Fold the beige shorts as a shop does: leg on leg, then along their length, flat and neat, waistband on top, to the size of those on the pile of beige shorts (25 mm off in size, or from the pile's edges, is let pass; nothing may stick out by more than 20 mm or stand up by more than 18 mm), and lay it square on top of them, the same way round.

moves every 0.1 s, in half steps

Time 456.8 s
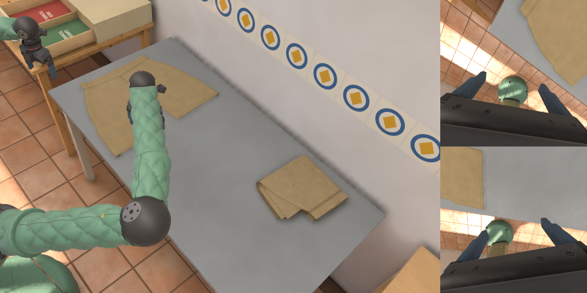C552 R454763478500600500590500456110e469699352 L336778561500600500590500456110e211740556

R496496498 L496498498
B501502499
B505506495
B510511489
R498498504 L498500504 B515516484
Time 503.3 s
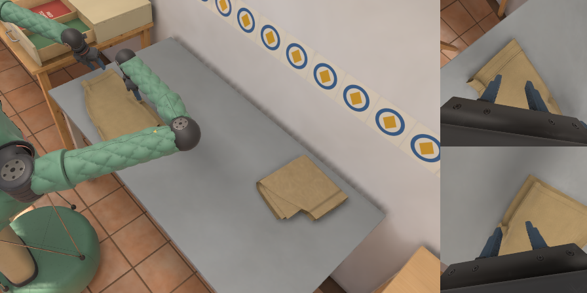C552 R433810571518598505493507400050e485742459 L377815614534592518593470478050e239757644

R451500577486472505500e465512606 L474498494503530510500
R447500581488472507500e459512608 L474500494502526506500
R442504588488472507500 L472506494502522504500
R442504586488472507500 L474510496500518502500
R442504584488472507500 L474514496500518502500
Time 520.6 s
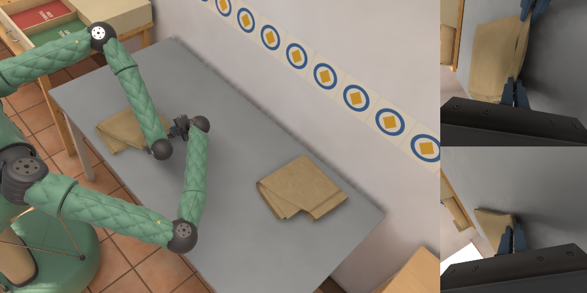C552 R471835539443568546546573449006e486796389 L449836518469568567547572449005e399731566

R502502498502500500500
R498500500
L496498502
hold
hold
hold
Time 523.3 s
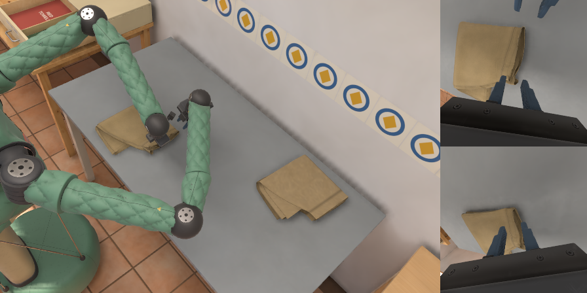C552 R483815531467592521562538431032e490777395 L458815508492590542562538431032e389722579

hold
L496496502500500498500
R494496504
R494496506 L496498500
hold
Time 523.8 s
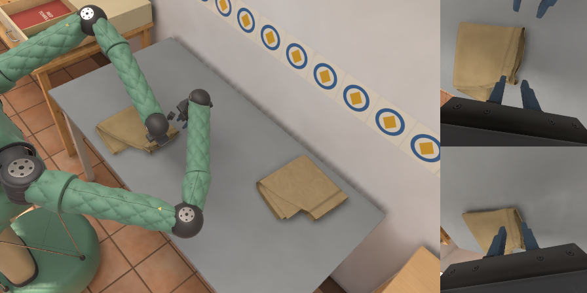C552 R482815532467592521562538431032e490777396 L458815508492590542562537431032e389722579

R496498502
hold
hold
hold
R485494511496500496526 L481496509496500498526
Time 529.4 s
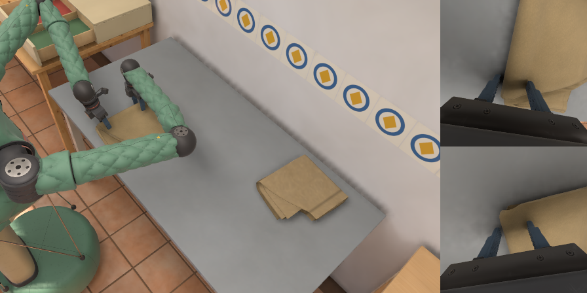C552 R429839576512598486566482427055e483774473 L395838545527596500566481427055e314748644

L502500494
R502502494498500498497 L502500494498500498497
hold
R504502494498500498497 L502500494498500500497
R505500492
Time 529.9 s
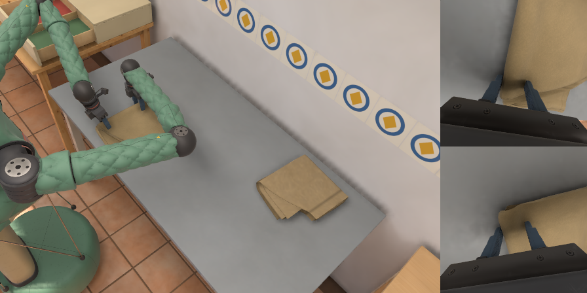C552 R430839575513598486566481428047e483774473 L395838544528596499566480427047e314749644

R504500494498500498497 L502500494498498498497
R502500494496500498500
R502500494496500498497 L502498494498500496497
R502500494498500496500
R502500494498500496497 L502500494496500498497
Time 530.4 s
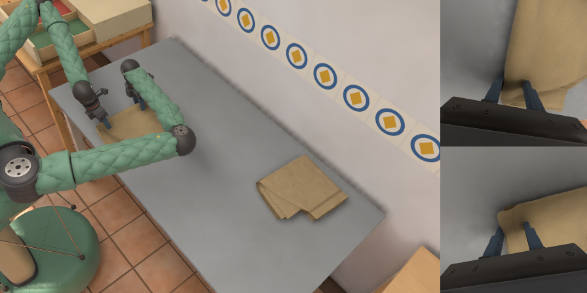C552 R430839575515598484566478428041e483773474 L396838543530595498566478428041e314750644

R502500494496500498500 L502500494496500498500
R502500496496500498497 L502498496498500498497
L504500494498500496500
R504500494496500496497 L504498494496500496497
L502500496496500498500
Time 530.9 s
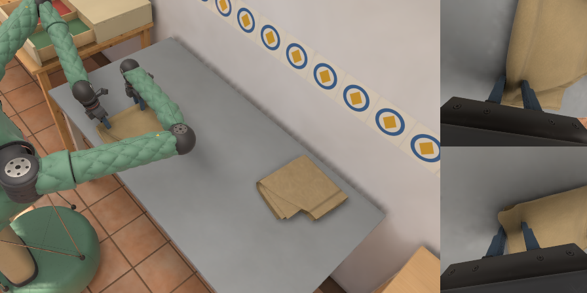C552 R431839574517597481565475429034e482772475 L396838543532595496565474429034e312751645

R502500494496500496497 L500498496496500498497
R504502494496500496500 L502500494496500496500
R502500494496500496497 L502498494496500496497
hold
R502502496498500498497 L502500496500500500497
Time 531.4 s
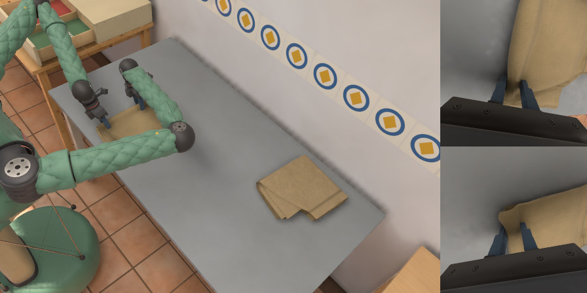C552 R431839574519596479565471429029e482771476 L397838543534594493565471429028e310753646

hold
R502500496500500500497 L500498498500500500497
R502500496500500500490 L500498498500500498490
R502500496500500500490 L500498496500500498490
R500500496500500500491 L500498496500500500492
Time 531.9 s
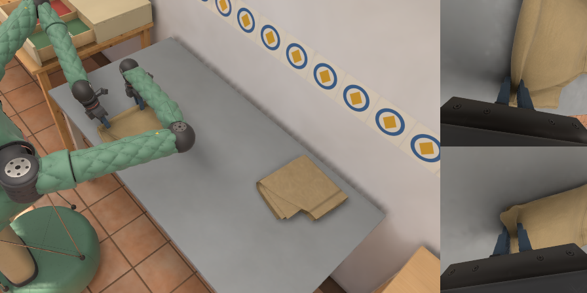C552 R432839574519596478565471430016e482771476 L397838542535593493564471429014e310753646

R500500496500500500492 L500498496500500500493
R500500496500500498494 L500498496500500500494
R502500496500500500494 L500500496500500500494
R502500498502500500495 L500500496500500500495
hold
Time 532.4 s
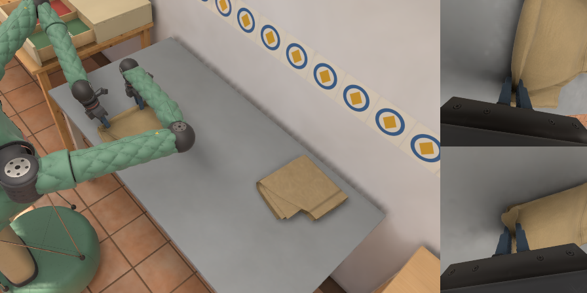C552 R431839574519596478565471429010e482771476 L397838542535593493564470430010e310753646

L498498498
R500500498500500500500
hold
hold
hold
R500492496502500500500 L500492496502500502500
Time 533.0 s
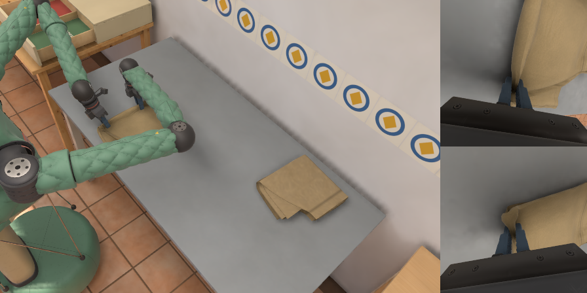C552 R431838574520596478564470429010e482771476 L397838542535593492564470430010e310753646

R502484496 L500484496e506482496
R502478496504500502500 L502478494502500502500
R502472494 L503474492502500502500
R503468492502500502500 L503470492502500502500
R503464492502500502500 L505466492502500502500
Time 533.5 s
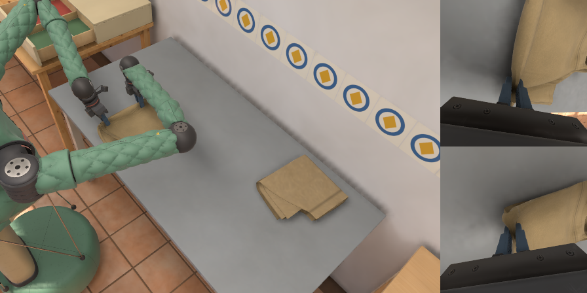C552 R432833573518596480565473429010e483768474 L398832542533594494565472429010e312748645

R505462492504500502500 L507464490504500502500
R509460489504500502500e505480486 L509462487504500502500
R515454483504500502500e505448480 L513456481504500504500
R520448477504500504500e508440468 L520450475504500504500
R524442470504500504500e513460455 L524446470506500504500
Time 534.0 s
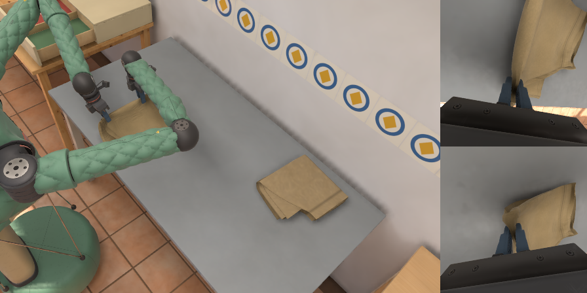C552 R435822569516597483565477428010e485757467 L401822538531595497566476428010e318738641

R530440464504500504500 L530440464506500504500
R535438458506500504500 L537436458506500504500e556450466
R539436456506500504500 L537438456504500504500e554452463
R539436456504500504500 L537436454506500504500
R537436456504500504500 L537438456506500504500
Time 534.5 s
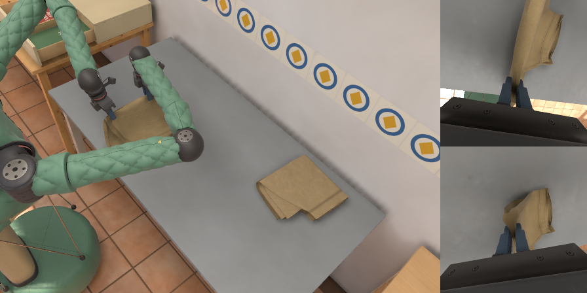C552 R445806559512599487566483427010e489750450 L410805527527596502567483427010e333723631

R541436453506500506500 L541436453506500506500
R541442455506500506500 L539440454506500506500
R526460470 L526460468
R507484490502500500500 Le511496491
hold
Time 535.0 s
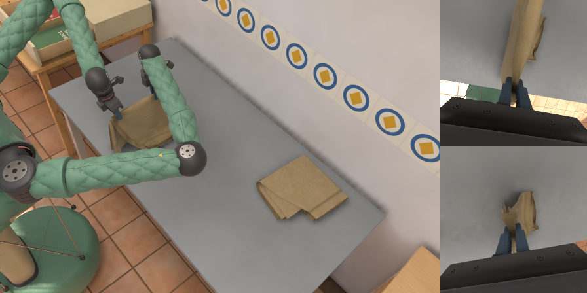C552 R454794549507599492567489427010e491748436 L419794518523597505567488427010e344715621

hold
hold
hold
R498496496
L496498498
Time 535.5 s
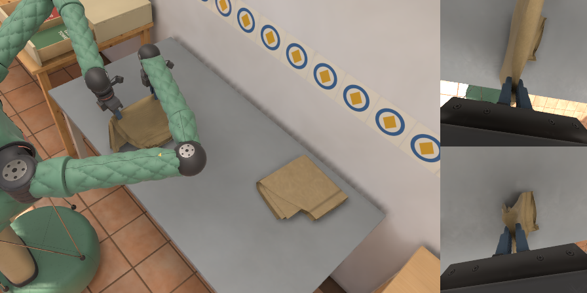C552 R453794549508599492567489427010e491748436 L419794518523597505567488427010e344714621

hold
hold
hold
hold
hold
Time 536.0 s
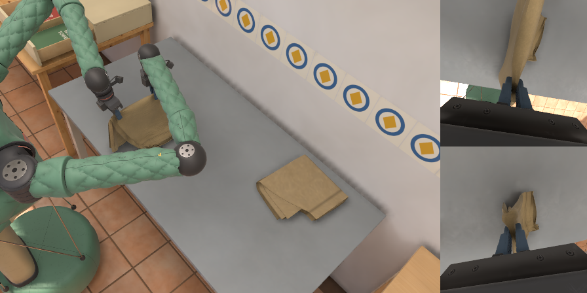C552 R453794549508599491567488427010e491748436 L419794518523597505567488427010e344714621

hold
hold
hold
hold
hold
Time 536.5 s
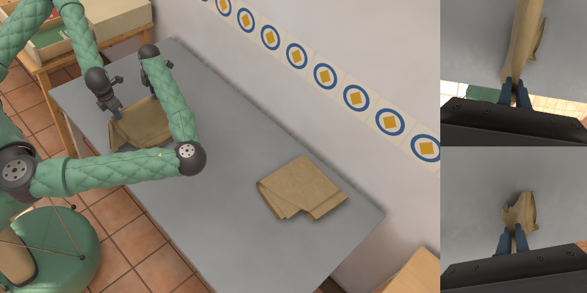C552 R453794549508599491567489427010e491748436 L419794518523597505567488427010e344714621

hold
hold
hold
hold
hold
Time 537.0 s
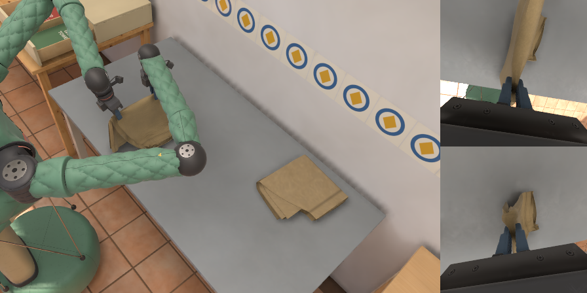C552 R453794549508599491567489427010e491748436 L419794518523597505567488427010e344714621

hold
hold
hold
hold
hold
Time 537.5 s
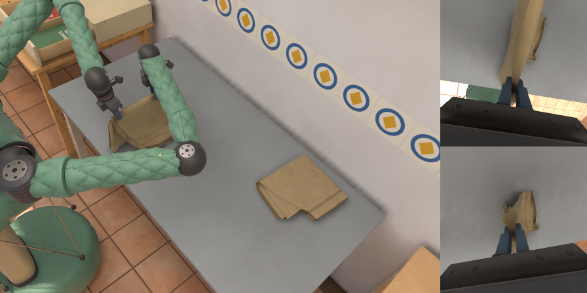C552 R453794549508599491567489427010e491748436 L419794518523597505567488427010e344714621

hold
hold
hold
hold
hold
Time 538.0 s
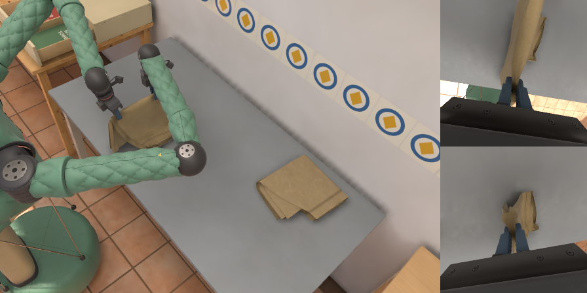C552 R453794549508599491567489427010e491748436 L419794518523597505567488427010e344714621

hold
hold
hold
hold
hold
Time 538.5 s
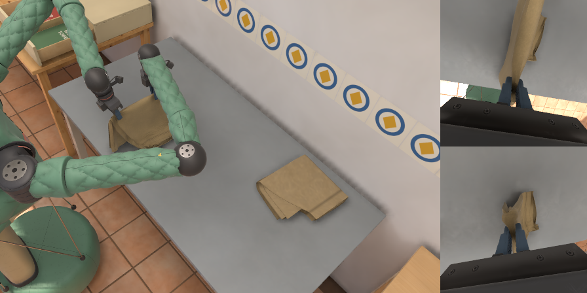C552 R453794549508599491567489427010e491748436 L419794518523597505567488427010e344714621

hold
hold
R515470479502500502500 L515470479504500502500
R535444460506500504500e502486446 L535444458506500504500
R541432451508500507500e502488436 L541434449508500507500
